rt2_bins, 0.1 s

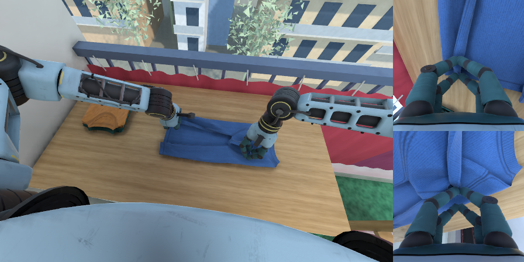R 358 -148 37, -22 11 -97, -47 -88 0, 0, tips 19 -5 132, 19 10 132, -19 5 132, -19 -5 132. L 461 148 25, 38 0 -93, -93 0 -38, 0, tips 19 3 130, 19 -6 131, -19 -7 133, -19 8 132. Base. Head 8 60. Camera 120 9 562, 49 7 -87, 14 -99 0

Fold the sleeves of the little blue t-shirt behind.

0 127 128 128 128 128 130 255 128 128 128 128 128 128 128 128 128 128 128 128 126 128 128 128 126 128 255 128 128 128 128 128 128 128 128 128 128 128 128 128 128 128 128 128
